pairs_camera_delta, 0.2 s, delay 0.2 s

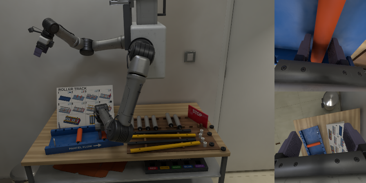R -583 -237 1349, -48 82 31, -3 -37 93, 94. L -209 272 1402, 3 93 38, 98 -9 15, 40. Base. Camera 810, -3 -93 -37

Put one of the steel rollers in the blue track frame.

R: position x=+0 y=+0 z=+0 | L: position x=+3 y=-41 z=-13 | base forward=+0 left=+0 turn_left=+0.0
